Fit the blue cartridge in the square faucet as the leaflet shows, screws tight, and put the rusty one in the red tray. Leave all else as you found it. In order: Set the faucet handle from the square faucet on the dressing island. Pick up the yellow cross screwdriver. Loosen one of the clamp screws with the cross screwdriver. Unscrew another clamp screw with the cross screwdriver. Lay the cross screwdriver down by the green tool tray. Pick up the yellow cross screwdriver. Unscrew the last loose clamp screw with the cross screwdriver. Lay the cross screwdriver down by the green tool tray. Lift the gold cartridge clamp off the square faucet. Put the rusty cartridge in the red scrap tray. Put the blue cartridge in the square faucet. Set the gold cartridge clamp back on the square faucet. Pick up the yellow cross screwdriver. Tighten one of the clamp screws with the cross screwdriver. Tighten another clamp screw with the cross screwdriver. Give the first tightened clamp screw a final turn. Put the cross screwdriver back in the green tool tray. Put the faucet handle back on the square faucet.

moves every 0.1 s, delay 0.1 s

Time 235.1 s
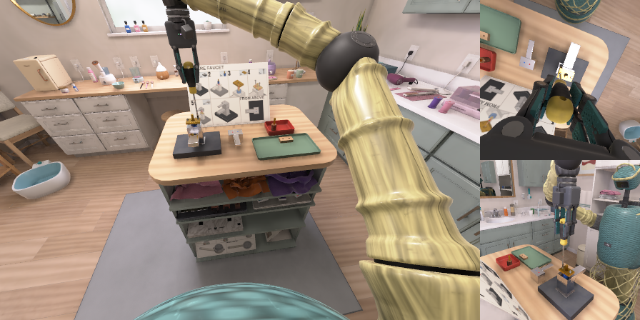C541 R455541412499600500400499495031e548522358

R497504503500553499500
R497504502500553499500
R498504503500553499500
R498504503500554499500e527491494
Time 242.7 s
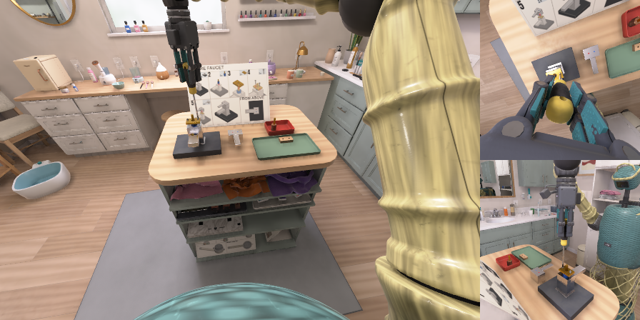C541 R455541413499600500577501436031e541493338

R499504502499555498500
R499504502500539498500
R499504502500517498500
hold
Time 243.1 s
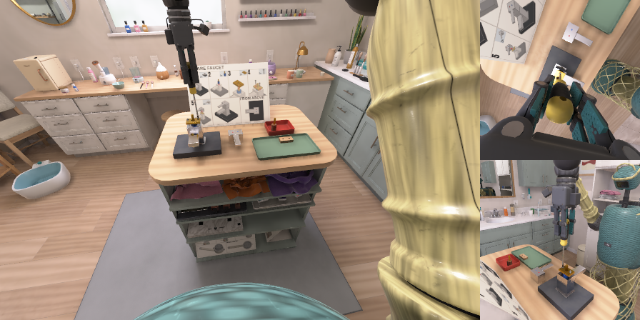C541 R455541413499600501522501402031e537488333

hold
R500500502
R499496502500496499500
R499495502500476499500
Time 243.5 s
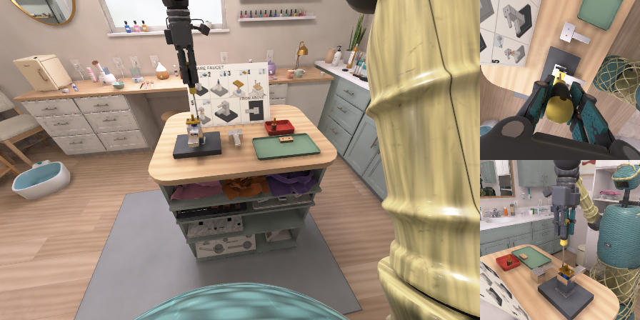C541 R455540413499600500521500402031e537488333

R498498502500455499500
R498501503500446500500
R498502503499445500500
R499501502499445500500
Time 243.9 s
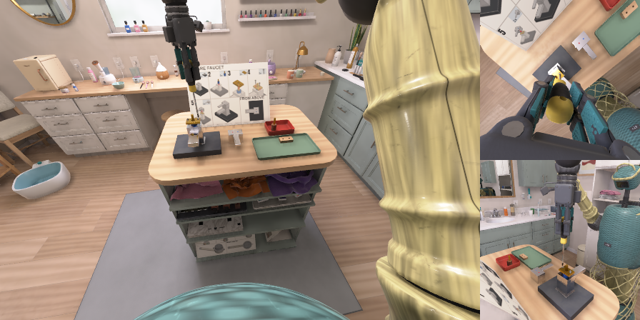C541 R455539413500600500576500435031e540494339

R498501502500445501500
R498502502500444501500
R498502502500445500500
R498502502500444500500
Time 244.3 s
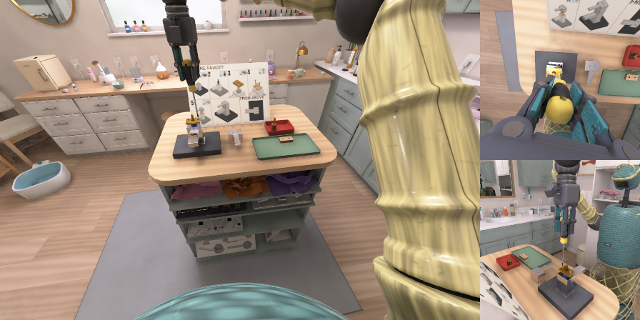C541 R455539413500600500599500512031e544501344

R498501502499444500500
R499502502499445500500
R498502502500447500500
R498502502500447500500
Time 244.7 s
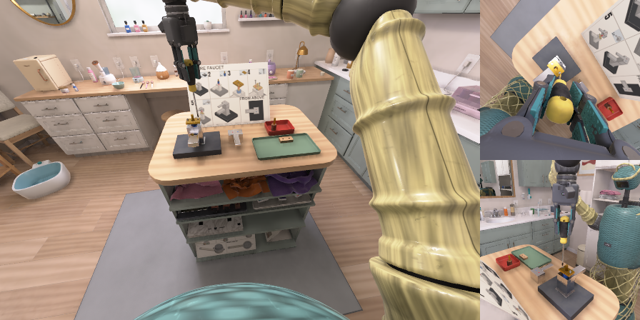C541 R455539413500600500558500581031e546507349

R498502502500448500500
R499502502500447500500
R499502502500447500500
R499501502500447500500
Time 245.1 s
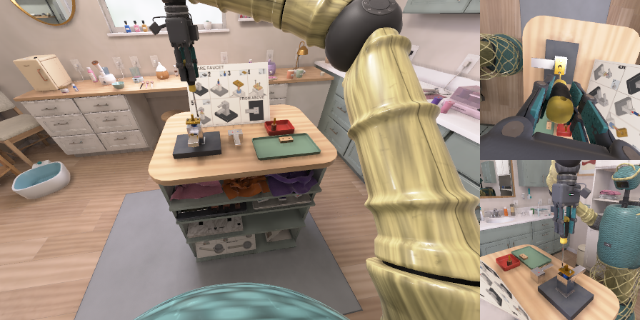C541 R455539413500600500493500600031e546512352

R498502501499447500500
R498502501499447500500
R499502502500447500500
R499502502500447500500
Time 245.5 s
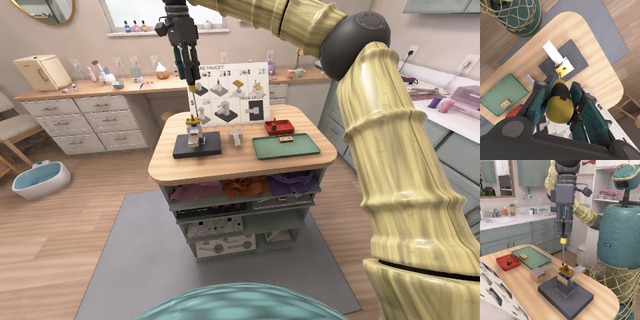C541 R455539412500600500418500557031e547518356

R499501502500448500500
R498502502500452500500e527505501
R498502502500460500500
R499503501500473500500
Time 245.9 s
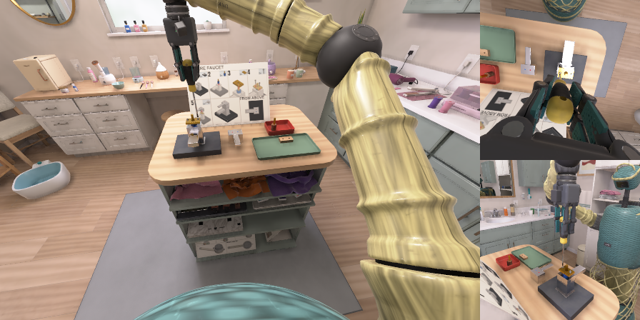C541 R455539412500600500401500486031e547521357

R499508502500488500500
R499510503500502500500
R498506502500517500500
R498504502500531499500
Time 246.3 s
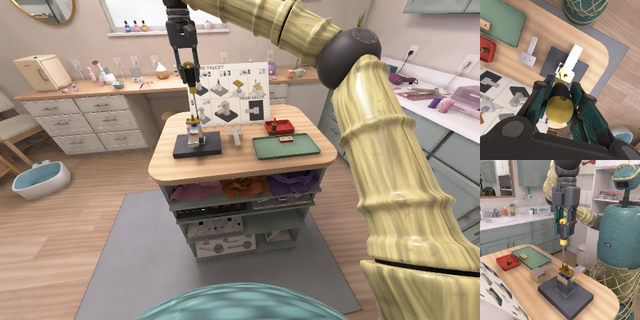C541 R455541412499600500403499475031e548522357

R497504502499544499500
R497504503499551499500
R498504503500553499500
R498504502500553499500
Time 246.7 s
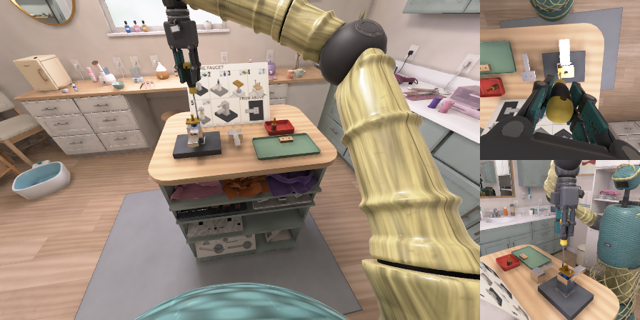C541 R455541412500600500408500540031e547517355

R498504503500553499500
R498504503500553499500
R498504503500554499500
R499504503500554499500
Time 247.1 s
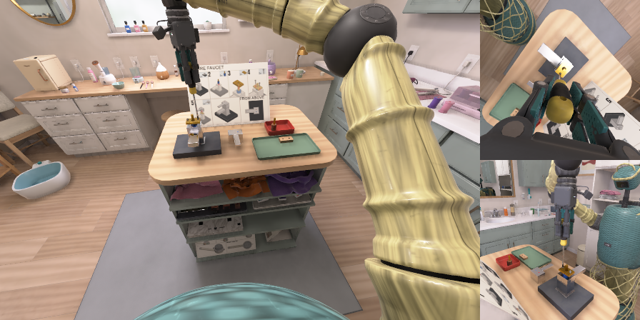C541 R454541413500600500464500593031e547512352

R499504503500553499500
R499504503500554499500
R499504503500553499500
R498504503500554499500
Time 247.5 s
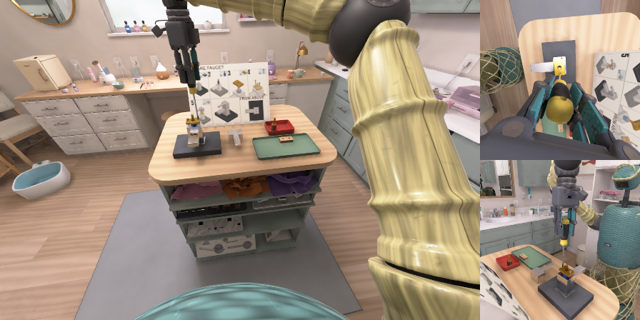C541 R455541413499600500542501591031e546506348

R498504503500554498500
R498504503500555498500
R499504502500556498500
R499504502500556499500
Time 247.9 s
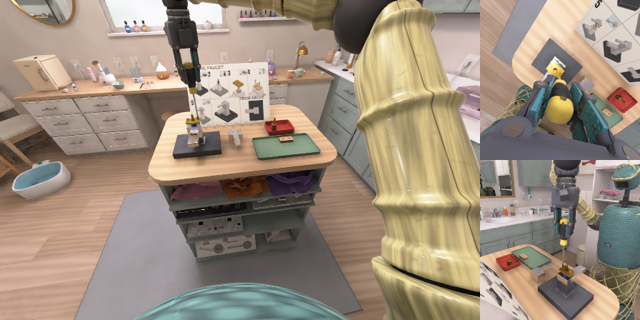C541 R455541413499600500595501532031e544500344

R499504502500556499500
R499504503499555498500
R499504503499555498500e513478481
R499504502500556498500
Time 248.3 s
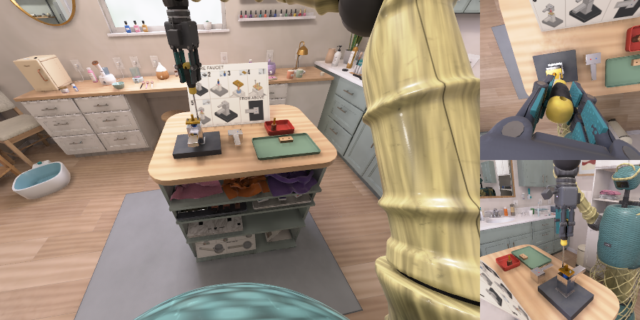C541 R455541413499600500592501461031e542495340

R499504501500556498500
R499505502499555498500
R499504503499537498500
R499504502499515498500
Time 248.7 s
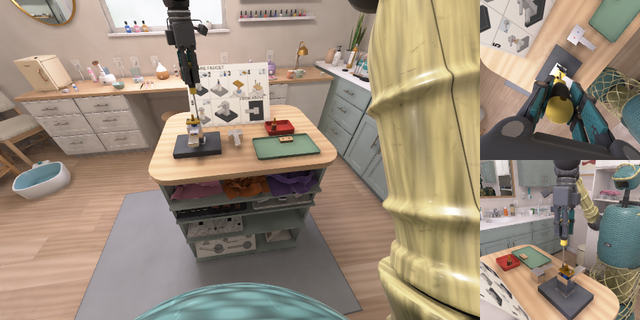C541 R455541413499600500526501404031e536486332

hold
hold
R499500502
R498496502500495499500e529501503
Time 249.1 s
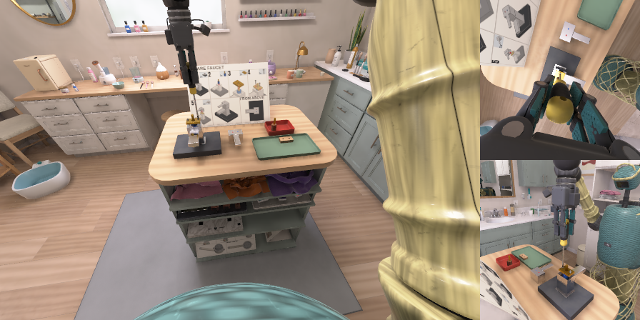C541 R455541413499600500520500402031e535486331

R497495502500476499500e536509511
R498498502500456500500e540513515
R499501503500446500500
R499502503500445500500
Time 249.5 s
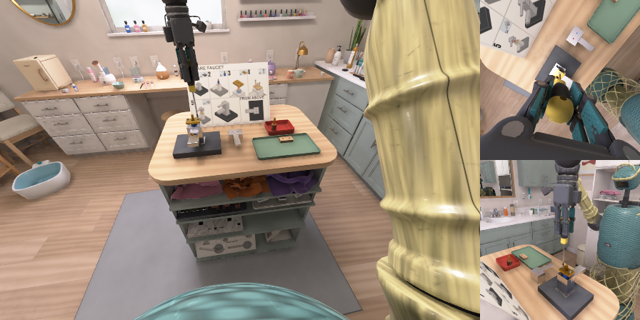C541 R455539413500600500560500420031e540492337

R499501502500448500500
R498501502500451500500
R498502502499451500500e532506505
R498502502499448500500
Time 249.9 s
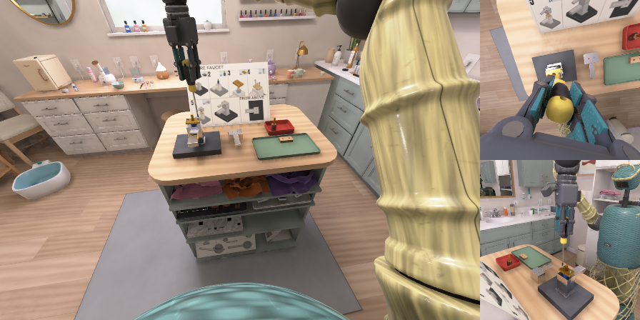C541 R455539413500600500599500485031e542498342

R498501502500446500500
R499502502500445501500
R499502503499446501500
R499502503500446500500
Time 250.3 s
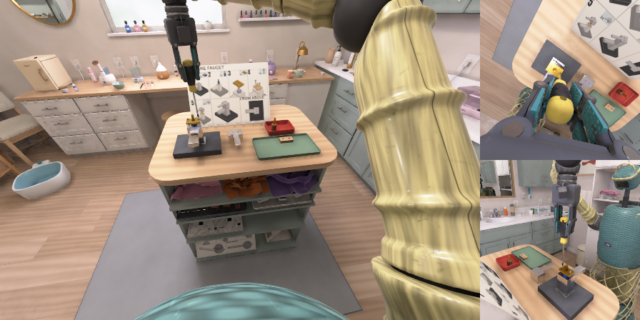C541 R455539413500600500579500561031e545504347

R498502502500447500500
R498502501500447500500
R498502502500447500500
R498502502500447500500
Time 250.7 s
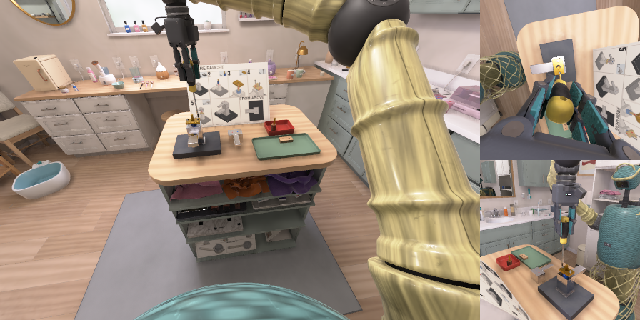C541 R455539413500600500511500599031e546510351

R498502502500448500500
R499501502500447500500
R499501502500447500500
R498502502500447500500
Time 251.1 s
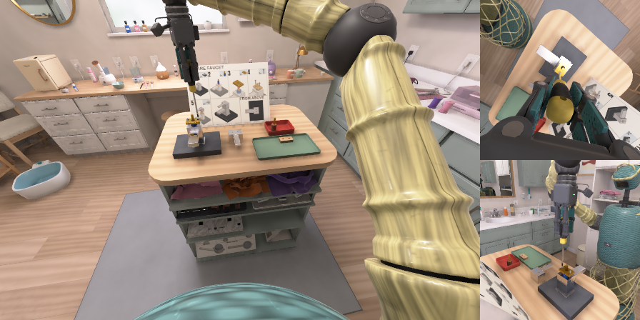C541 R455539413500600500445499584031e547514353

R498502502500447499500
R498502501500447500500
R499502501500449500500
R499502502500457500500e525516507
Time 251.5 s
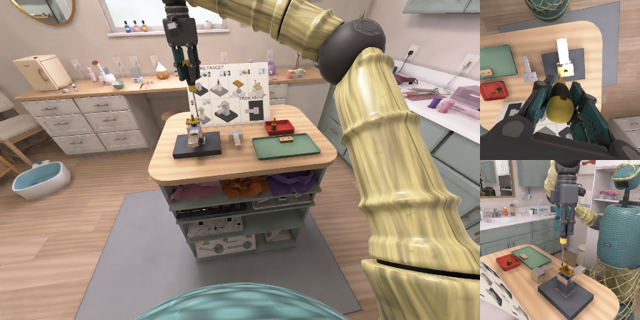C541 R455539412499600500400499510031e547521357

R499502502500467500500
R498507502500481499500
R498509502500496499500
R498507502499512500500
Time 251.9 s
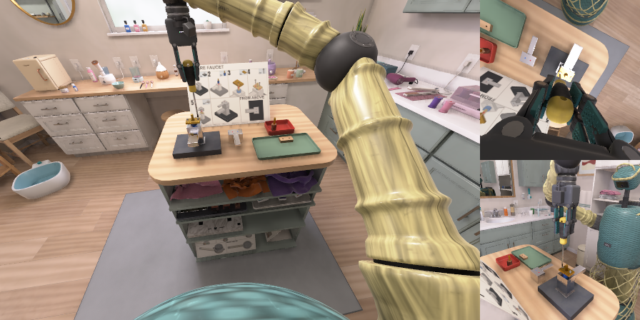C541 R455540412500600501405500469031e547524358

R498507503499526500500
R498507503499539500500
R498507503499549500500
R497507503500554500500
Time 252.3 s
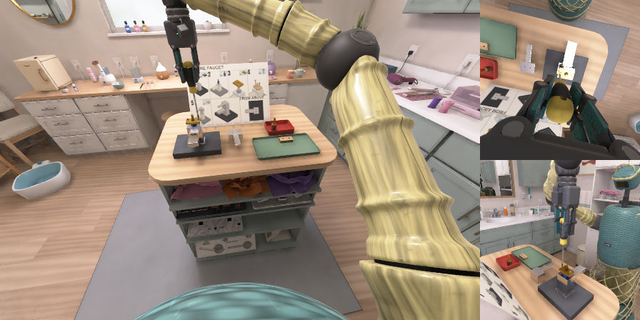C541 R455540413500600500401500512031e547521357

R497507503500555500500
R497507504500554500500
R498507504500553500500
R498507504500555500500e528492495
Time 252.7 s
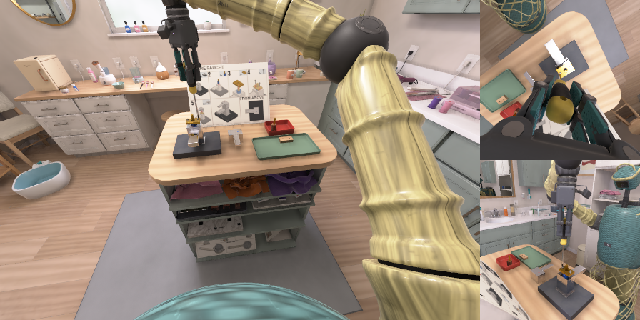C541 R455540413500600500439500579031e547516355

R498507504500555500500
R498507504500554499500
R498507504501554499500
R498507503501554499500
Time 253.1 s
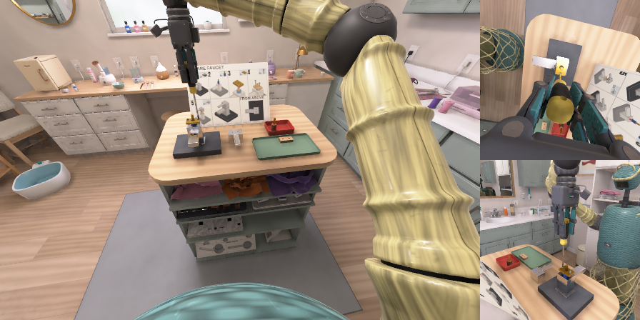C541 R455540413499600499514501599031e547512352

R499507503501554499500
R499507504500555499500
R499507504500555498500
R499507503500554498500
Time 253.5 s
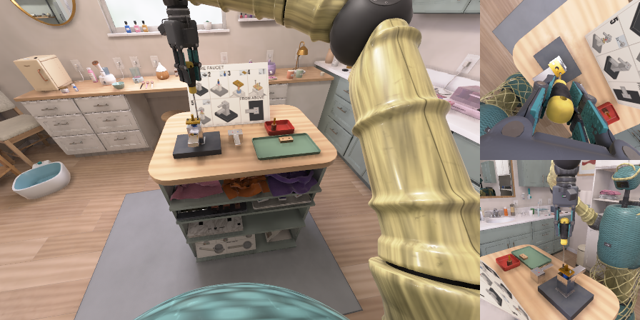C541 R455540413498600499581502559031e546506348

R499507503500555498500
R499507503500556498500
R499507503499557497500
R498507502499557497500
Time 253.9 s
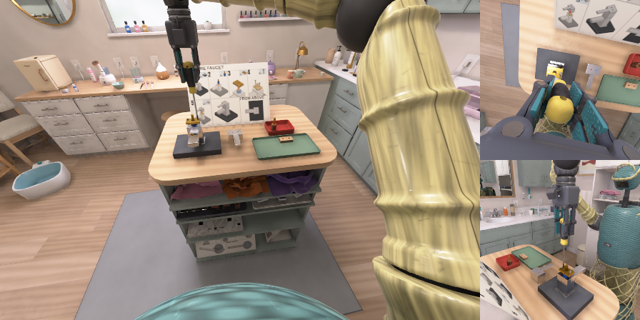C541 R455540413498600500598502481031e544499343

R498507502499557497500
R499507502499556498500
R499507502499556498500
R499507502499548498500
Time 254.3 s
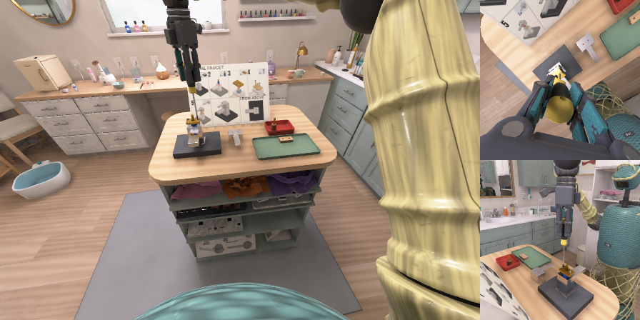C541 R455540413498600501553502415031e541492337

R499507502499527498500
R499507503499509498500
hold
hold
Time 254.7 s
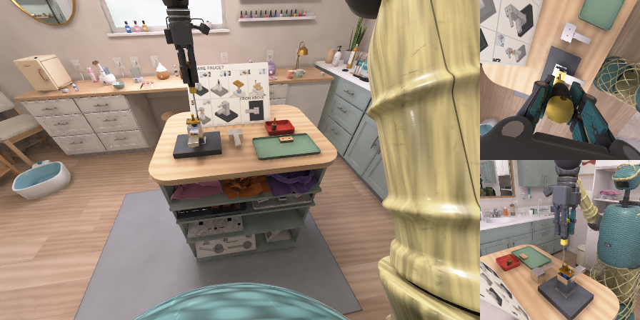C541 R455540413499600501521501402031e539490335

R499497503
R498488502499498499500
R497488502499488499500
R497495501500475500500
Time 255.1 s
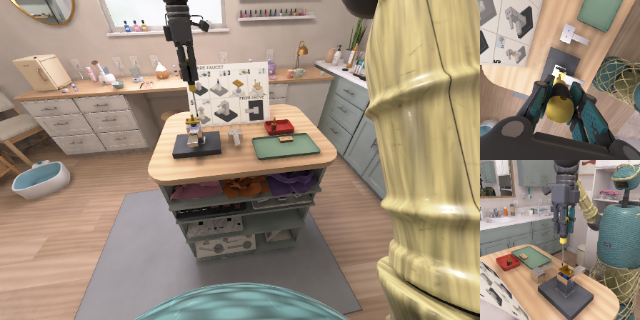C541 R455537412500600500525500403031e537490334

R498501502500460500500
R500502503500450500500
R500501504500446500500
R500501503500445501500
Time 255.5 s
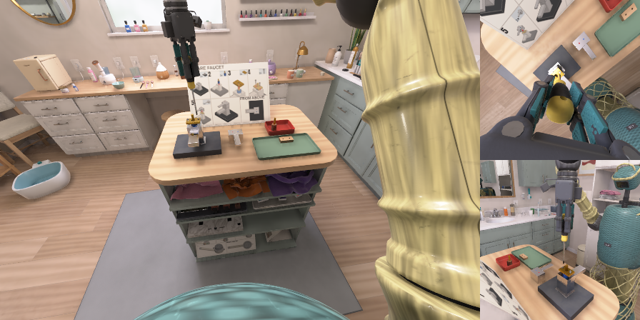C541 R455536413500600500577500436031e541495340

R498502502500445501500
R498502502500445500500
R498502502500445500500
R498502502499447500500
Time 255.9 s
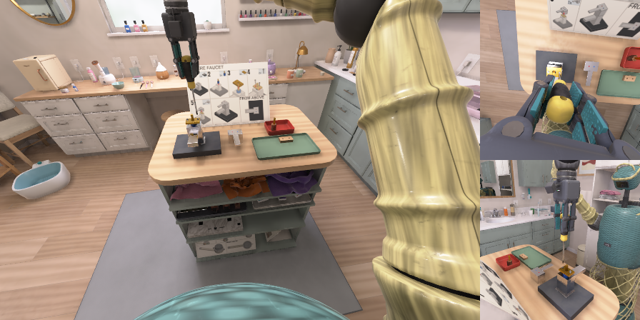C541 R455536413500600501600500504031e543500344

R498502503500447500500
R498502503500447500500
R499502502500448500500
R499502502500448500500
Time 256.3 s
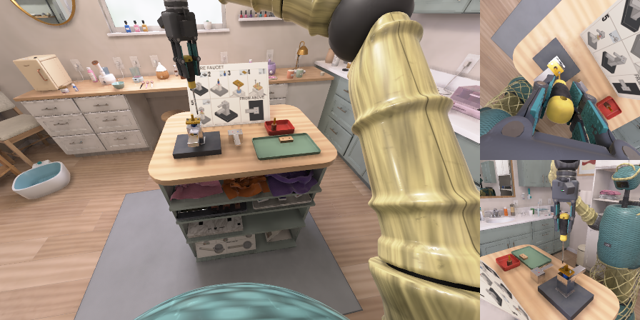C541 R455536413500600500567500574031e545506348

R498502502500447500500
R498502502500446500500
R498502502500447500500
R498501501500447500500
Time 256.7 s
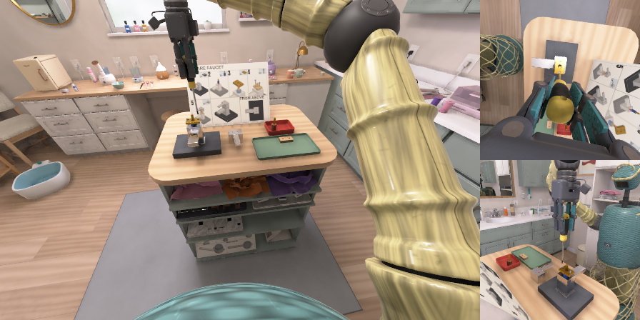C541 R455536413499600500484500599031e546513353

R499501502500447499500
R498502502500447499500
R498502502499447500500
R498502502500447500500
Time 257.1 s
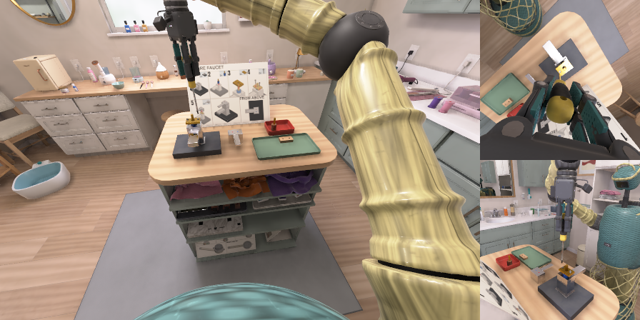C541 R455536413500600500419500558031e545518356

R499501502500447500500
R499502501500448500500
R498502502500454500500
R498502502500473500500
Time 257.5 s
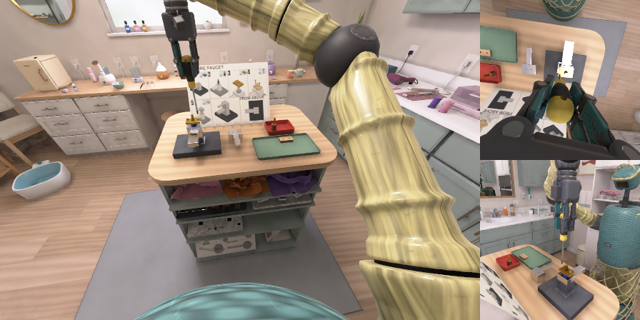C541 R455536413500600500401500484031e545522358

hold
hold
hold
hold
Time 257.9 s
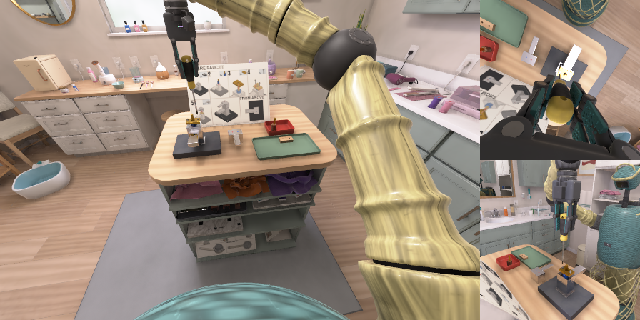C541 R455536412500600500405500470031e545522358

hold
R499502503
hold
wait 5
R498506500500499500500
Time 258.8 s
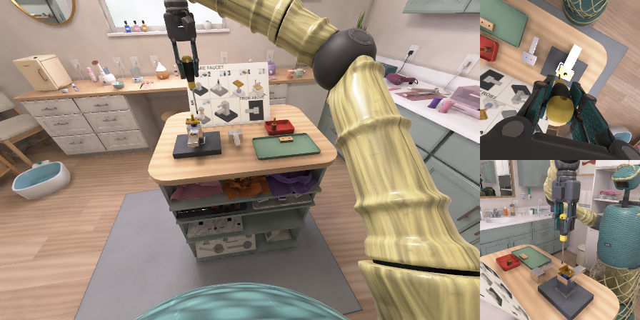C541 R455537413500600500405500470031e545523358

R499511498e533500499
R499513499e533497498
R499510500e532496497
R498508501e529495497
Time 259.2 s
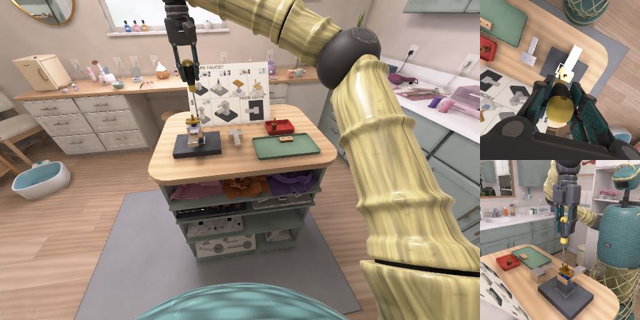C541 R455540412500600500405500469031e548522357

R498507502500502500500e528492495
R498506502499510499500e527484490
R497506503499520499500e525477486
R497506503499534499500e523478486
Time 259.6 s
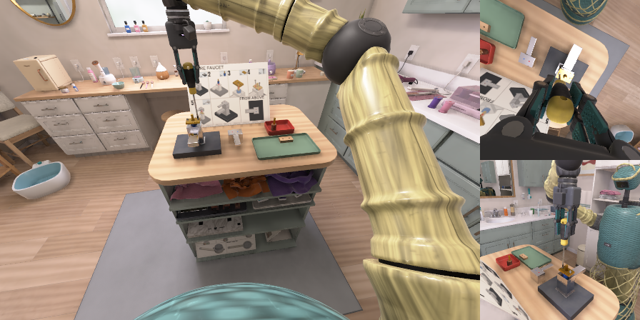C541 R455541412499600501402499479031e548515354

R497505503499546499500e522483489
R497505504499551499500e522485490
R498505505499552499500
R499505504500552499500
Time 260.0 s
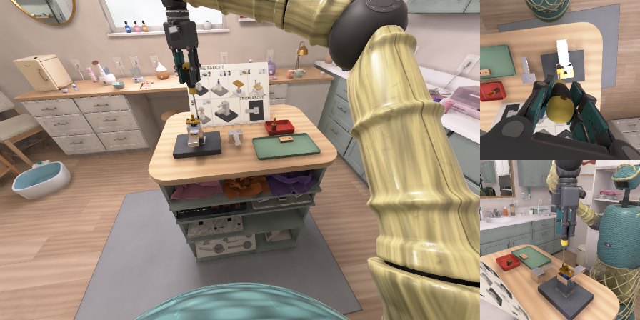C541 R454541412499600500410499544031e547508350

R499505504500552499500
R500505504500552498500
R500505504499552498500
R500505503499550498500
